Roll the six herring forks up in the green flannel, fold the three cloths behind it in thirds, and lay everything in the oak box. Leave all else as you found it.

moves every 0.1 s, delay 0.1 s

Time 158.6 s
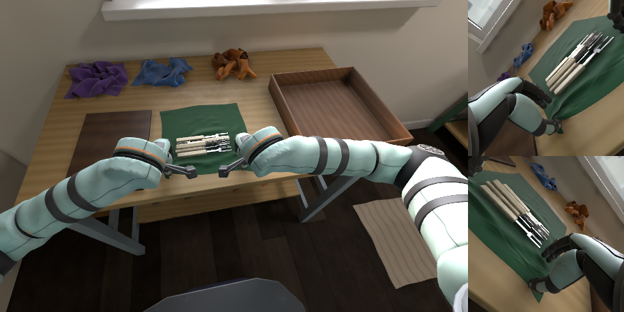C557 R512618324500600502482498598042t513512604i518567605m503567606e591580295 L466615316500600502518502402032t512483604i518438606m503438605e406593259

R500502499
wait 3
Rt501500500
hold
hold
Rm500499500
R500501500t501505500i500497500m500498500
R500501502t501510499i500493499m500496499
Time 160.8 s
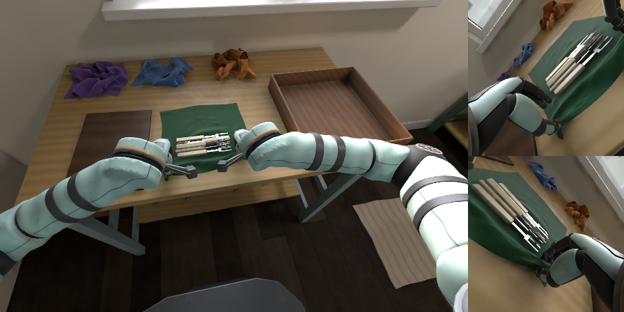C557 R511618327500600502482498598005t514533602i518549603m503553603e590580295 L466615316500600502518502402032t512483604i518438606m503438605e406593259

Rt500502500m500498501
Rt500502499i500498500
Rm500498500
Rt500503499i500498500
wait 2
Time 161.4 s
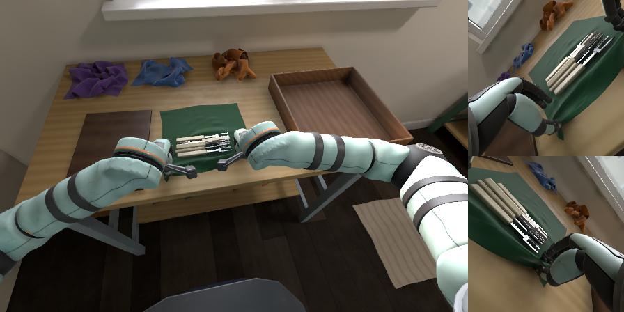C557 R511618328500600503482497598001t514535601i518547603m503549603e590580295 L466615316500600502518502402032t512483604i518438606m503438605e406593259

R500502499500500500500i500498500m500499501 L500501500
L500502501
Rt500504499 L500502501
Ri500497499m500499500 L501502500
L501502500
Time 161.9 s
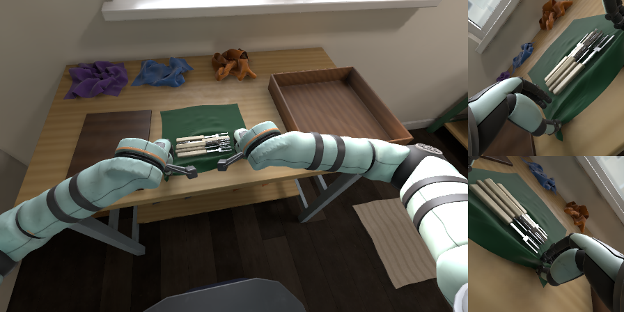C557 R511618328500600503482497598000t514534602i518546603m503548604e590580296 L466616316500600502518502402032t512483604i518438606m503438605e406593259

L500502500
L500502500
L500501499
L500501499
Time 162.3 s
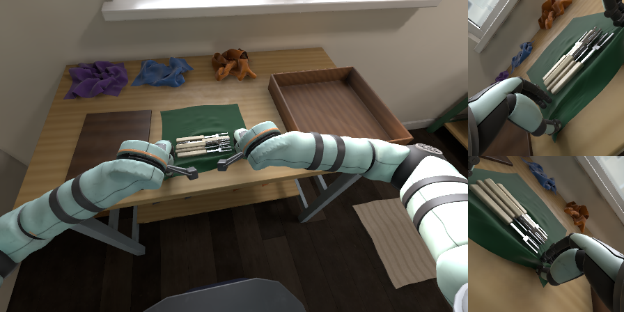C557 R511618328500600503482497598000t514535602i518546603m503548604e590580296 L466617316500600502518502402032t512483604i518438606m503438605e407594258

L500501499
L500501500
L500502500
R500499500500500500500 L500499499t501500501
hold
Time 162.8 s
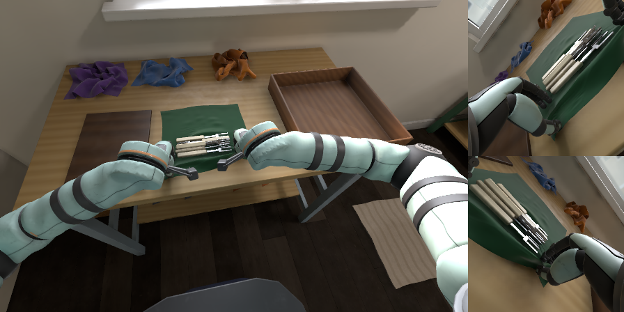C557 R511618328500600503482497598000t514535602i518547603m503548604e590580296 L466618317500600502518502402032t512483604i518438606m503438605e406594258

Rm500499500
Lt501500500
Rt500505499
R500499499
Lt502500500
Ri499496499m500499500 L500500499
L500501499
Rt501505498m500498500
Ri500495499 L500502500t501498500i500503500m500502500
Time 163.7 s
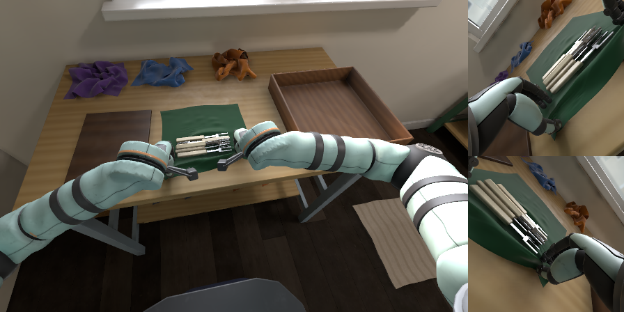C557 R511618328500600503482497598000t513535602i517547604m503547604e590580296 L466618316500600502518502402032t513483605i518438606m503438605e406594258

Lt500495499i499505499
L500501501t501490498i499507498m501503499
Rt501506498i500495498 L500501502t501486497i499508498m501504499
L500501502
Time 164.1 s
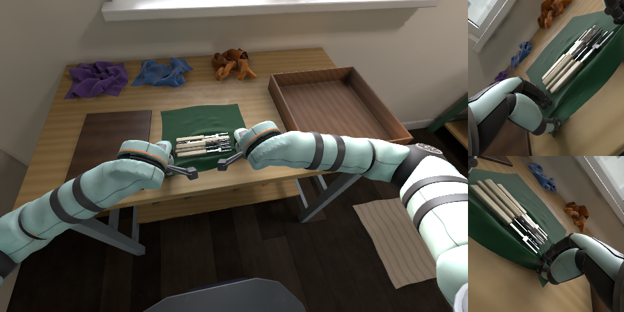C557 R511618328499600503482497598000t513535602i518546604m503546604e590580296 L466618317500600502518502402023t513478604i517444604m503441605e406594258

L500501502i500504499m500503499
L500500501t500496500i500504500m500503500
L500500501t500497500
L499501501t500497500
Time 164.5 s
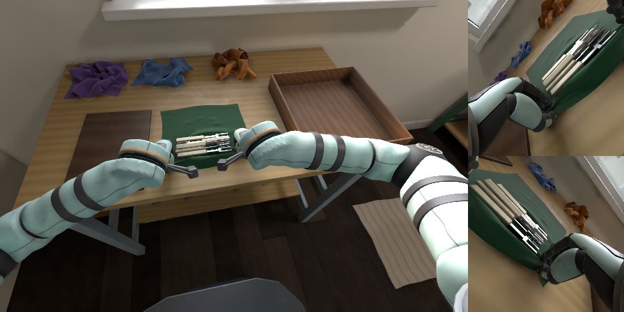C557 R511618328500600503482497598000t513536602i518546604m503546604e590580295 L466618318500600503518503402009t514469602i517449604m504445604e407594258

L499501501t500497499i500503499m500502500
L500501501t500497499i500503499m500502500
L500501501t500497499m500502500
L500501501i500502500
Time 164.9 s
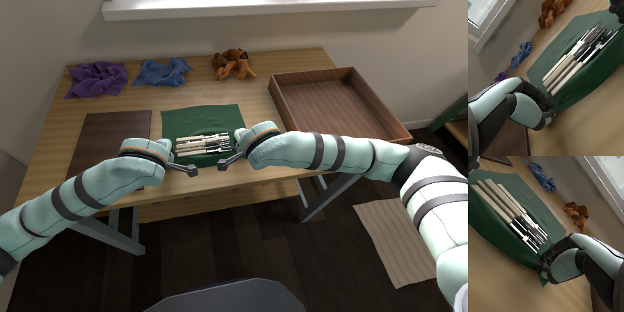C557 R511618328499600503482497598000t513536602i518546604m503546604e590580296 L466618319500600503518503402003t514466601i517453603m504448603e407594259

Lm500501501
hold
Lt500497500i500502500
Lt500496499m500501500
hold
Lt500495499i500503499m500502500
Lm500501500
R500500498t501502499i499498499m500501500 L500502498t500498500i500501500m500500501
R500500497t500496501i500502500m500504501 L500501497t500505501i500496501m500497501
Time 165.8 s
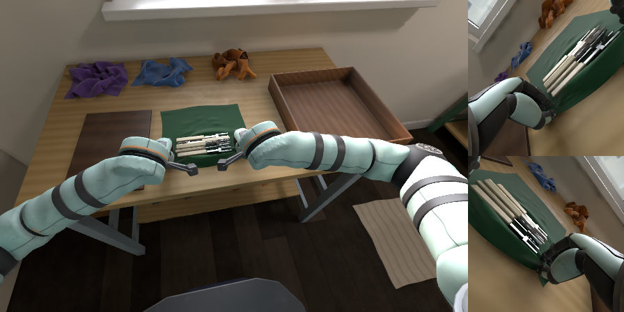C557 R511618328500600503482497598000t513536602i518546604m503546604e590580296 L466618319500600503518503402001t513466602i517453604m504451604e407593259

R500500496t500488502i500508501m500509501 L500501496t499510502i500492501m500494501
R501500496t500490502i500506501m500506501 L500501496t499510502i501493501m500495501
R501500496t500485502i500511501m500511501 L501501496t499514502i501489501m499492501
R500500496t500488502i500507501m500504501 L501502496t499513502i501492501m499494501
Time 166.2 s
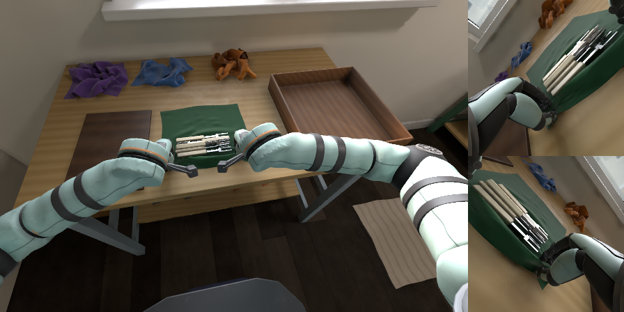C557 R511618327500600503482497598008t513531603i518551605m503552605e590580295 L466618318500600503518503402009t513469603i517448604m504447604e406594258

R500500496t500483501i500510500m500507500 L501502495t500517502i500490501m499491501
R501501496t500487501i500502500m500501500 L500502495t500516502m500494501
R501501496t501484500i500504500m500505500 L500502495t500519501i500491500m500491501
R501501496i500501500m500503500 L501502495i500499500m500494500
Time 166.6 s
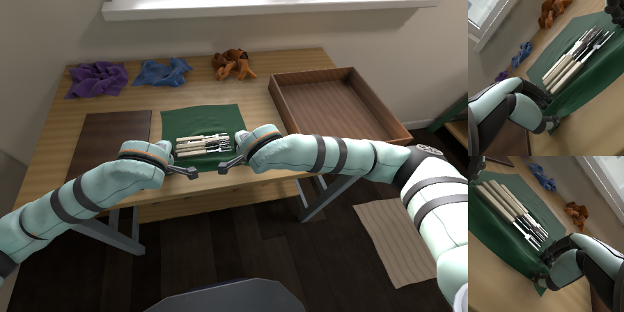C557 R512618326499600503482497598027t513520604i518561605m503559605e591580295 L466618317500600503518503402027t513478604i518438605m503439605e407594258

R500501496t501486500i500504500m500505500 L501502496t500518500i500499500m500496500
R500501496m500504500 L501501496t501515499m500497499
R501501495t500490500i500505500m500505500 L501501495t501513499i500498500m500499500
R501501495i500503500
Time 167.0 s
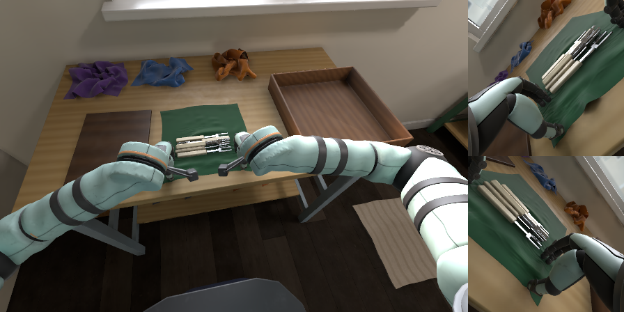C557 R512618325500600503482497598042t513508604i518563605m503563605e591580295 L466618316500600502518502402046t512493604i518435605m503433605e407594258

Rt500496500 L500501497t500498501i500503500m500502500
Rt500503501i500497500m500498500 Lt500489501i500507499m500503500
Rt500511500i500494499m500496499 Lt500483500i499510498m500504499
Rt500506500i500501500m500501500
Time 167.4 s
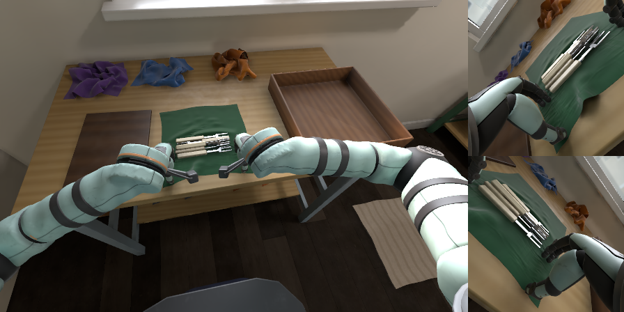C557 R512618324500600503482497598048t513505604i518566605m503566605e591580295 L466618315500600502518502402047t513496604i518437605m503434605e407595257

Rt500506500m500502500 Lt501486499i500505499m500504499
L500501500t500502500i500490501m500497501
Rt500504500
Lt500508501
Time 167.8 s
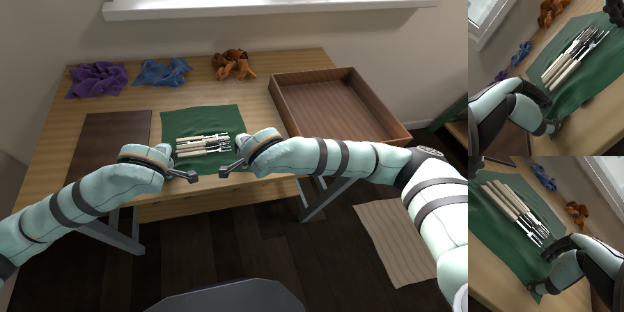C557 R512618324500600503482497598044t512509604i518566605m503566605e591580295 L466618315500600502518502402029t513482604i518443604m503438604e407595258

Rt501505500 Lt500508501
Rt501506500
Lt501507501
Lt501506500
Rt501505501
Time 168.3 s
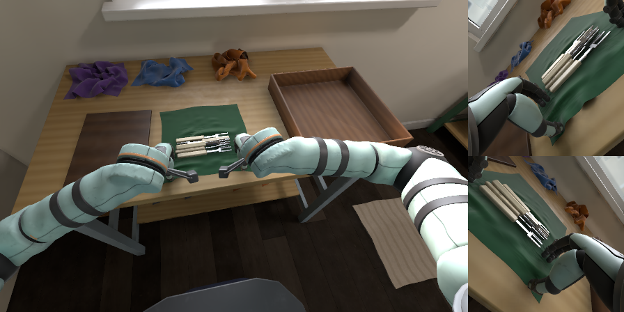C557 R512618324500600503482497598042t513512604i518567605m503566605e591580295 L466618315500600502518502402042t512488605i517433605m503434605e407595258

Lt501505500
hold
R500501499 Lt501503500
R500499500 L500499499
R500497500 L500496499t501502500
R500494499t500502499 L501493499t500500501
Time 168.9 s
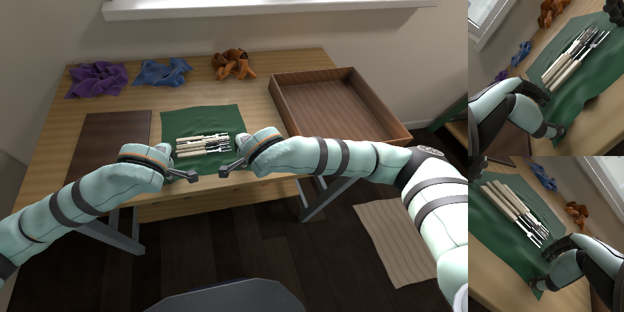C557 R512617323500600502482498598039t513514605i518567605m503566605e591580295 L466618315500600502518502402045t513491604i517433605m503434605e407595257

R500492498t500499499 L501492498t500497500
R500493498500499500500t500497499 L500492498501501500500t499496500
R500494498500497500500i500499500 L500493498500503500500t499500500
R500494498501494500500 L500495498500506500500t500496499i500504500m500502499
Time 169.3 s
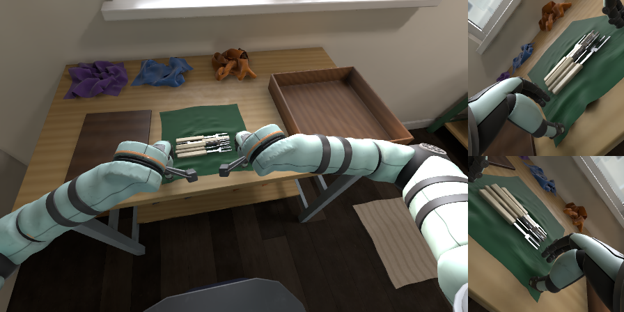C557 R512615323500600503481497598039t513514604i518567605m503566605e591579295 L466615314500600503517503401043t513489605i517433605m503434605e407594258

R500494498500491500500t500502500m500499500 L500495498500510500500t500498500i500502501m500501500
R501495497500488500500t500507500i500496500m500498500 L500495497500512500500t500496500
R501495496500485500500t500501500i500499500m501500500 L501495497500514500500t500493500i500504500m500503500
R502495496500484500500t500505500i500496500m500498500 L501495496500516500500t500499500i500501500m500501500
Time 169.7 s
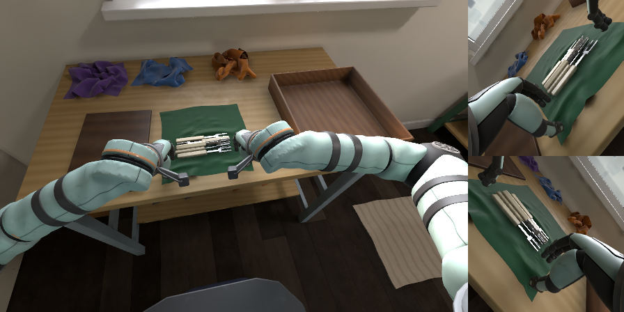C557 R512613322499600503466497594036t513516604i518564605m503565605e595577294 L467613314500600503502503400039t513487605i517435606m503435605e403592257

R502496496500483500500t500499500i500499500m500498500 L500495496500518500500t500495499i500505499m500502499
R501497496500482500500t500502500i500498500m500499500 L500496496500518500500t500501500i501500500m500501500
R501497496500481500500t500506499i500496499m500498499 L500497497500518499500t500498500i500502500
R501497497500482500500t499500500i500499500m500500501 L500497497500518499500t500495499i500503499m500502500
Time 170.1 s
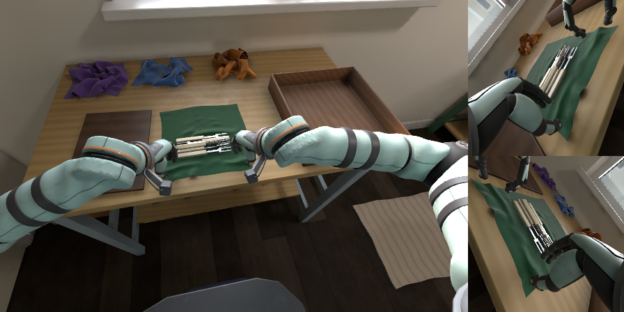C557 R513612321499600503442497581033t513517604i518562605m503564605e601573292 L467612312501600503475503403033t513483604i518439605m503437605e397588255

R501497497500483500500t500504500i500497500m500498500 L500497497500518500500t500499500i500501500m501500500
R501497497500483500500t500497501i500501501 L500498497500517500500t500501500i500499500m500501500
R501498497499484500500m500498500 L500499497500515500500
R500499497499486500500 L501499497500514500500
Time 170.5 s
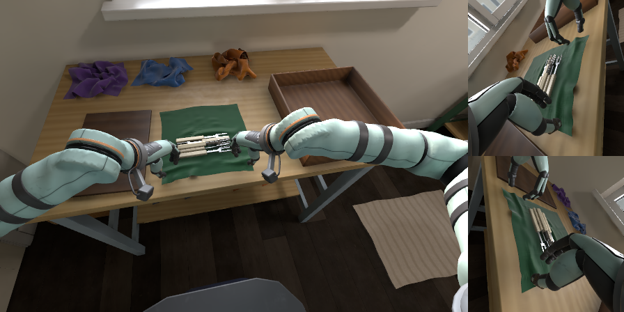C557 R513611320498600502423497563029t513519604i518560605m503562605e605569291 L467611311502600502450503413031t513482604i518439605m503438605e393585253

R500499497500486500500 L501499497500514500500
R500499497500486500500 L500499498500514500500
R500499497500486500500 L501499498500514499500
R501499497500486500500 L501499497500514499500
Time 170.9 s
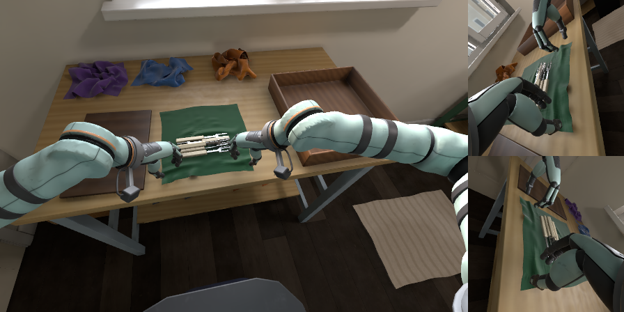C557 R513611319498600502411497546031t513518605i518561606m503562605e607567291 L467611311502600502433503426032t513483604i518439605m503438605e391583252

R501499497500486500500 L500499498500514500500t500498500i500501500
R500499497500486500500 L501499498500514500500t500494500i500504500m500502500
R500499497500486500500 L501499498500514500500t500499500i500501500m501500500
R500500498500486500500 L501499498500514500500t500501500
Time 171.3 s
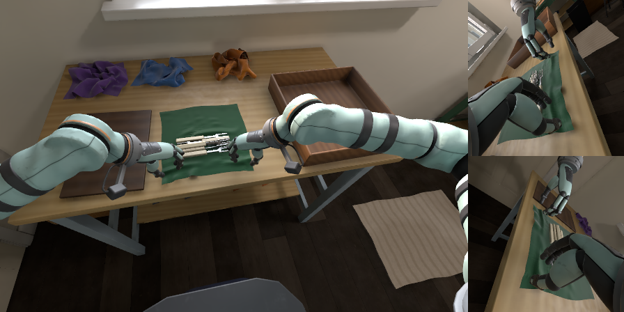C557 R513612318498600501403497525031t513518605i518561606m503562605e607565291 L468612310503600501418503442028t513480604i518441605m503439605e390581253

R500500497500486500500 L501500498500514500500i500498500
R500500497500486500500 L501500497500514500500
R500500497500486500500 L501500497500514500500m499500500
R499500498500486500500 L501500498500514500500
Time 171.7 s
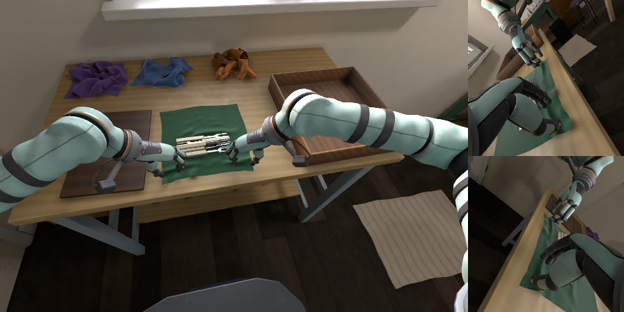C557 R513612317497600501400497504031t513518605i518561606m503562605e606565292 L468612309503600501408503461031t513482604i518439605m504439605e390580254

R500500498500487500500 L501500498500513500500
R500500498500490500500 L501500499500510500500
R500500498500494500500 L501500499500506500500
hold
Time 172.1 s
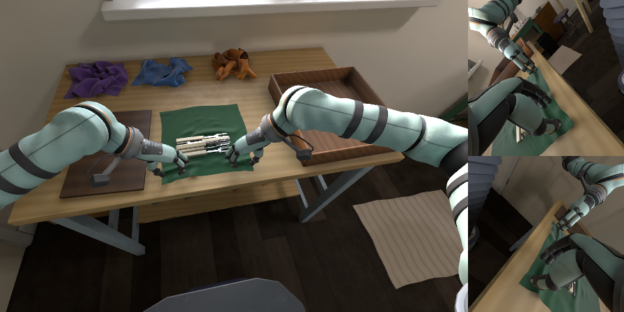C557 R513613317497600500401497487031t513518605i518561606m503561605e604566293 L469613309503600500403503478031t513482604i518439605m503439605e392580256

hold
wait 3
R500499500
hold
hold
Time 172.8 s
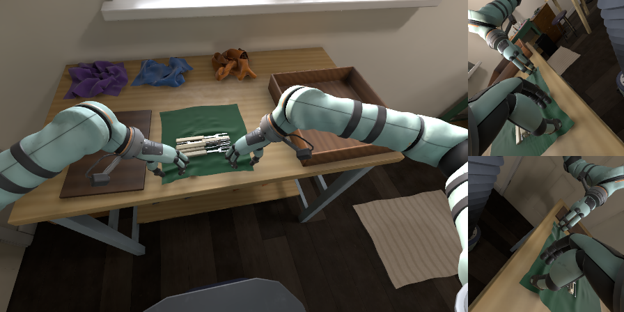C557 R513613317497600500401497486031t513518605i518561606m503561605e604566293 L469613309503600500402503479031t513482604i518439605m503439605e392580256

hold
R501500499 L500500499
R501502499 L500502499
R500504499 L500504498
R500504499 L500504498
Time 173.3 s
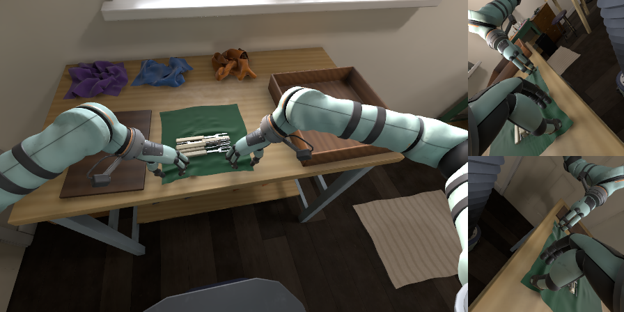C557 R514614317497600500401497486031t513518605i518561606m503561605e604566293 L469614309503600500402503479031t513482604i518439605m503439605e392580256

R500503498 L500504498
R500503498 L500504499
R500503499 L500503499
R500503499 L500503499
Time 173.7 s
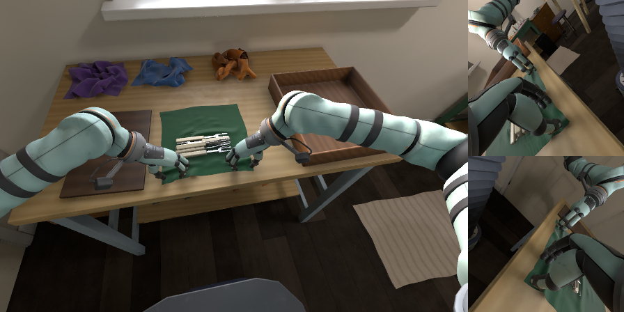C557 R514616317497600500401497486031t513518605i518561606m503561605e604568292 L469616309503600500402503479031t513482604i518439605m503439605e392581255

R500502499 L500502499
R500502499 L500502499
R500502499 L500502499
R500499499 L500499499
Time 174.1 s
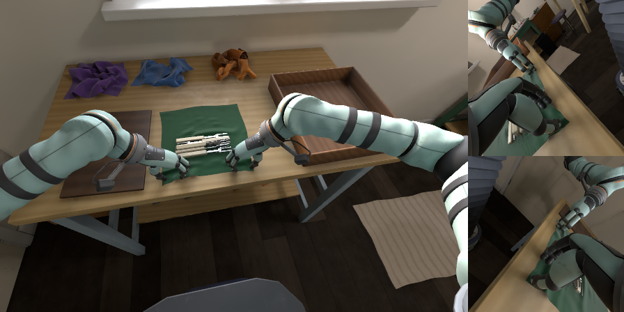C557 R514618317497600500401497486031t513517605i518561606m503561605e604569292 L469618309503600500402503478031t513482604i518439605m503439605e393582255

Rt500501500
hold
Lt500500501
hold
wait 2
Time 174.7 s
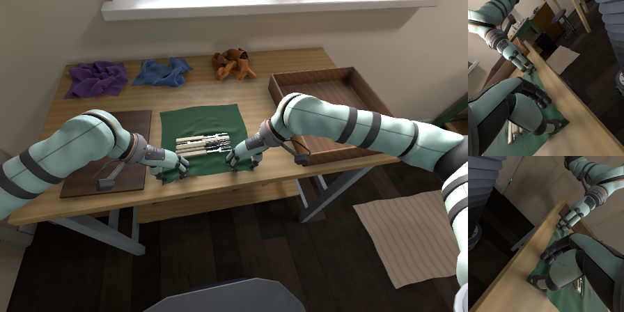C557 R514617317497600500401497486031t513518605i518561606m503561605e604568292 L469617309503600500402503479031t513482605i518439605m503439605e393582255

L500500499
R500500500t500500499 L500501499
R500501500
L500502499
R500501499
hold
Lt500501499
R500501500t500501501
hold
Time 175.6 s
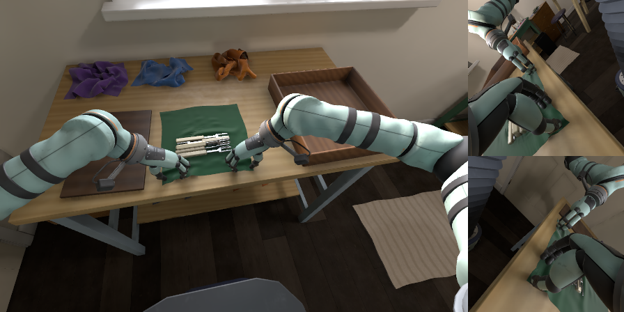C557 R514618317497600500401497486031t512518604i518561606m503561605e603569293 L469618309503600500402503479031t512482604i518439605m503439605e393582256

Ri500499499
Ri500497500m500499500 Lt500499500i500501500
Rt500502500 L501502500t501495500i500504500m500502500
R498502499t500506499i500495499m500498499 Lt501490499i500507499m500503499
R497501499t501512498i500493498m500496499 L502501500t501488498i500507498m500504499
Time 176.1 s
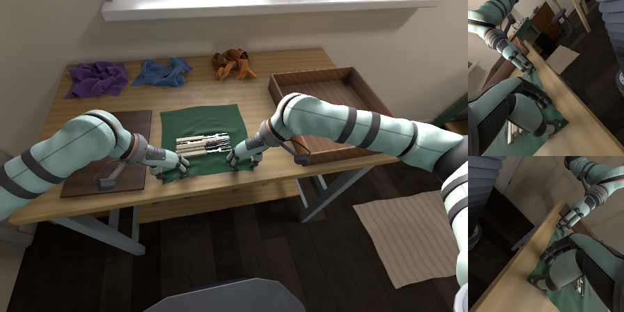C557 R514618317497600500401498486029t513518604i518559606m504561605e603569293 L469618309503600500402503478029t513482604i518441605m503439605e393582256

Rt501513497i500492498m500495499 L503501500t501489498i500506498m500504499
R498501499 L503501500t501492499i500504499m500504500
R497501498500500500500t501507498i500496499m500496499 L503501499i500503500
Ri500497500 Lt500497500i500503500m500502500
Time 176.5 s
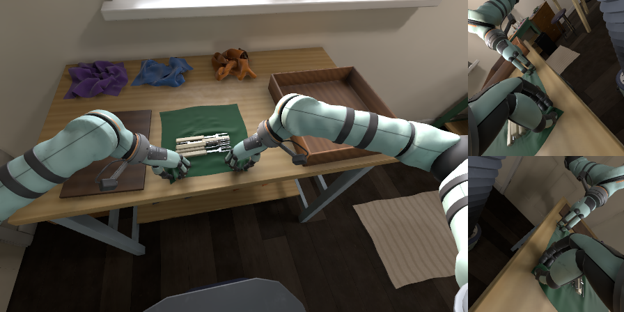C557 R512618317497600500401497486010t513530602i518551603m504556604e603569293 L470618309503600500402503478011t514470602i518448603m503444604e394583256

R498500499t500503500m500498500 L502501499t500497499i500503500m500503500
R497501499t500502500i500498500 L503501499i500503500
R497501499t500502500i500498500m500498501 L503502500t500497500i500503500
R498501499t500503500i500499500m500498501 L503502500t500498500m500502501
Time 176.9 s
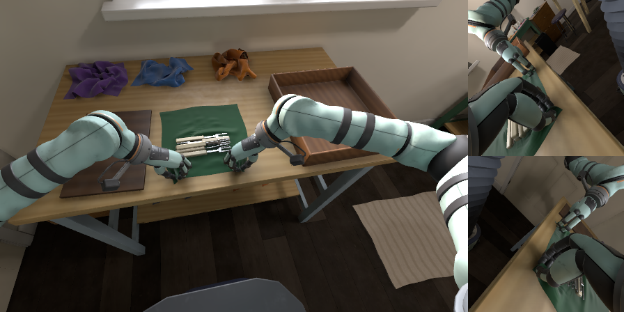C557 R511618317497600500401497486003t514533601i518547603m504552603e602569293 L471618309503600500402503479004t514466601i517452603m503448603e394583256

R498502499i500499500 Lt500498500i500501500
Rt500503499i500498500m500499500 L501502499t500497500i500501500m500501501
R499503499t500504499m500499500 Li500502499m500501500
Lt500496499m500501500
R500503499 Li500503499m500501500
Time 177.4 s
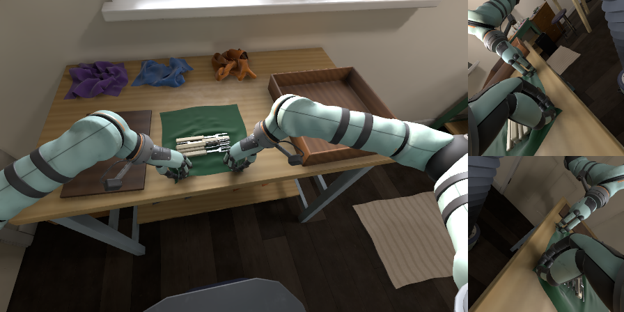C557 R511618317497600500401497486001t514534602i518546603m504549603e601570294 L471618310503600501402503479001t514466602i518453603m503451604e395583257

Ri500497500
Rt500505499
Rm500499500
hold
R501502499t500506498m500498500 L500501500
R500500500 L500499500
R500497500i499496498 L500495501m500501500
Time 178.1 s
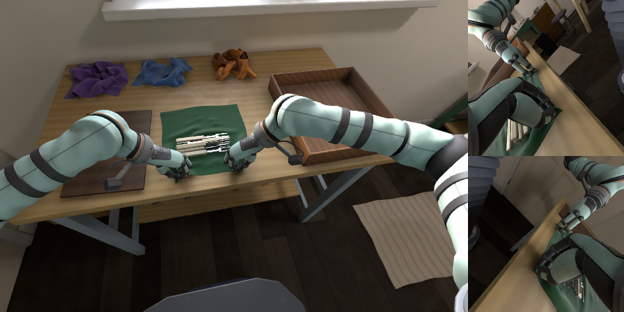C557 R511618317497600500401497486000t513534602i518545604m504548603e601570294 L472618310503600500402503479000t514465602i518453603m503451603e395583257

R500493500t501506498 L500492501t500496499
R500490501 L500489501
R500489502499500500500 L499489501500500500500i500504499
R499490503497500500500 L499490502498500499500m500501500
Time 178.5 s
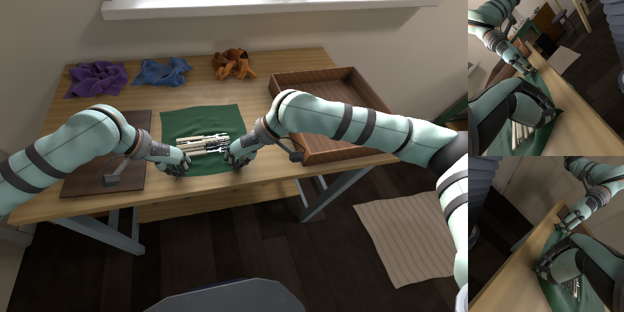C557 R511615317497600500401497486000t513535602i517546604m504547603e601568294 L471615310503600500402503479000t513465602i518453603m503452604e394581258

R499490504496500499500 L499490504496500499500
R499490505495500499500 L499491505494500499500t501495499i499504499
R499491505494500499500 L499491505493500499500m500501500
R499491505493499499500 L499491506493500499500m500502500
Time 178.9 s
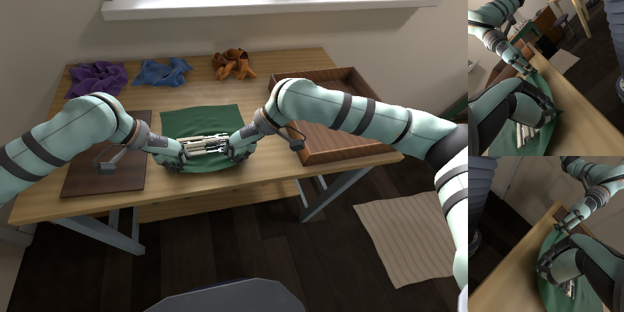C557 R510612319499600493401498486000t513535602i517546604m504547603e600566296 L471611312505600493402503478000t513465602i518453604m503452604e395578260

R499491506492499499500 L498491506493500498500i500505499
R499492506493500499500 L498492506493500498500t501494498
R499493506493500499500 L498492507493500498500i500506498m501502499
R499493507493500499500 L498493506494501499500i499506498m501502499
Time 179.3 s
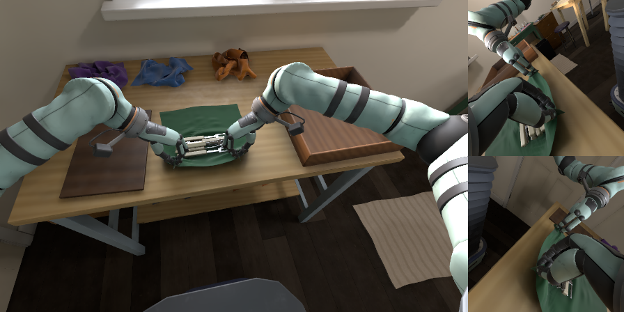C557 R510608322500598482401497486000t513535602i517546604m504547603e596564299 L470608315507598482402503478000t513465603i518454605m503453604e397575264

R499493507494500499500 L499493506494501499500
R499493507494500499500 L499494507494500498500
R499493507493500499500 L498494507494500498500
R498494507493500499500 L498494507493500499500m500502500
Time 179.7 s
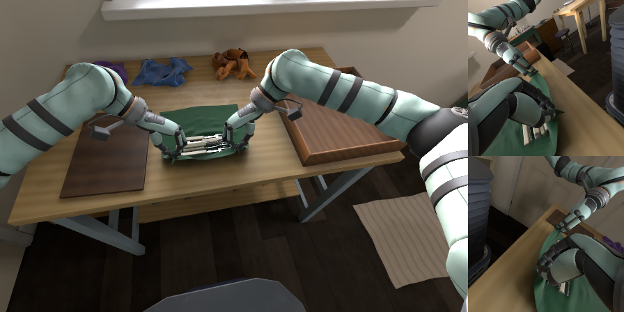C557 R510606325502596471401497486000t513535602i517546604m504547603e592563301 L470606318509596473402503479000t513465603i517454605m504453604e400572268

R498494508494500499500 L498493508493500499500
R499495508493500499500 L498494508493500499500t501493498
R499495508493500499500 L498495508493500499500i500507498
R499495509493500499500 L498496509493500498500m500502499
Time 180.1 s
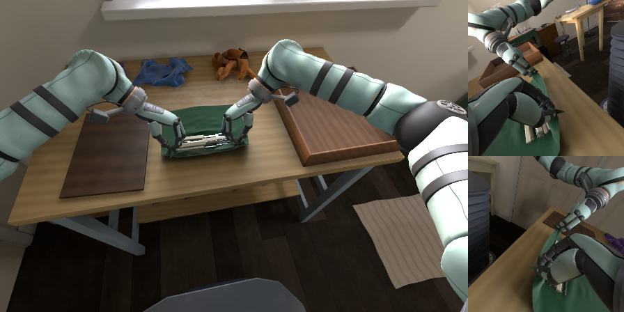C557 R509604329503592461401497486000t513535602i517546604m504547603e586562304 L469603321511592462402503479000t512465603i517454605m504454605e404570272

R498495509493500498500 L498495509493500498500t501492497m500503499
R498496507494500498500 L499495507495500499500i500507497
R499496505496500499500 L499497505496500499500
R500497502498500500500 L499498502
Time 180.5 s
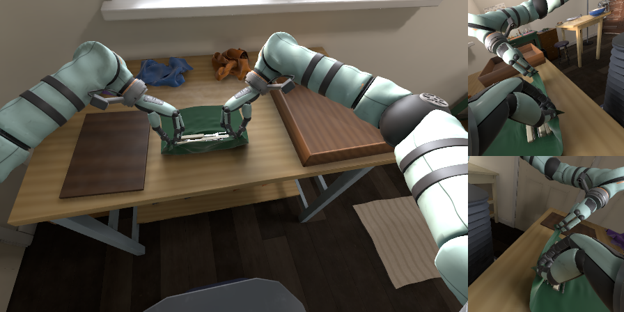C557 R508602332505587452401498486000t513535602i517546604m504547603e580560306 L468602325513587453402503478000t512465603i518454605m504454605e409567276

R500498500
hold
hold
R500497499e495505500 L500497500
R501495500501500500500e496506500 L499495500501500500500
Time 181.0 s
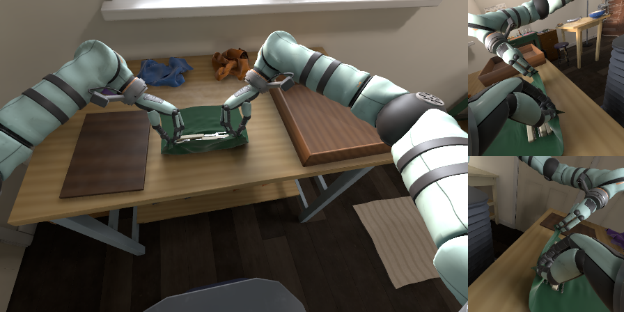C557 R508602333505587451401498486000t513535602i517546604m504547603e578560307 L468602326514587452402503478000t512465603i518454605m504454605e410567277

R501494501502500500500e497503500 L499493501502500501500
R501493502503500501500e497502500 L498492501503500501500
R500492502503500501500 L498493502503500501500
R500494502503500500500 L498494502503500500500
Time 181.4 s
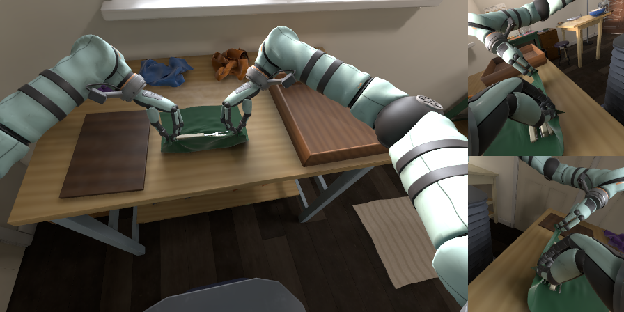C557 R508600334504588453401497486000t513535602i517546604m504547603e578562306 L468600327513588454402503479000t512465603i518454605m504454605e409566277

R500495503503500500500 L499495503502500500500
R500497504502500500500 L499496504502500501500
R500498504502500500500 L499498504503500501500
R500498504503500501500 L498498503503500500500
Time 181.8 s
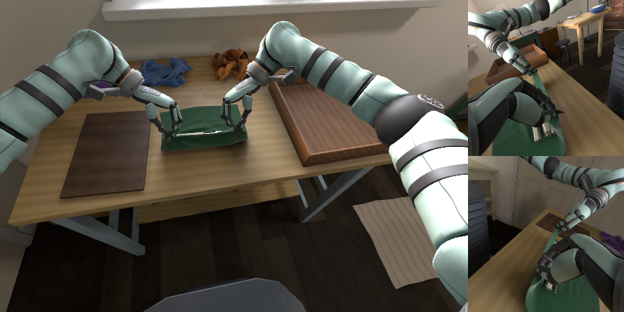C557 R508599336504590457401498486000t513535602i517546604m504547603e578561307 L467599329512590458402503479000t512465603i518454605m504454605e410565278

R500498504503500501500 L498498504503500500500
R500499505503500500500 L498499505503500501500
R499499505503500500500 L499499505
R499498505 L499499505502500501500
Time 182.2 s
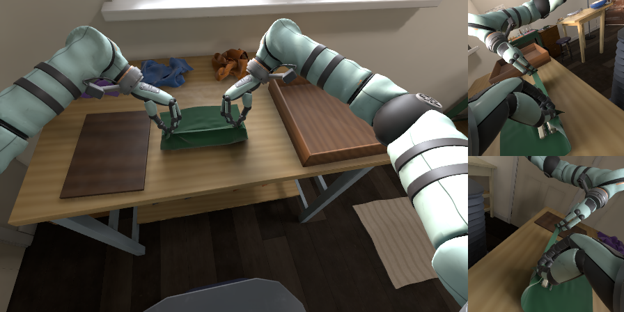C557 R508599339503592460401497485000t513535602i517546604m504547603e577561307 L466599331511592461402503479000t512465603i518454605m504454605e410564278

R499498504502500500500 L499499504
R499499503 L499498502502500500500
hold
hold
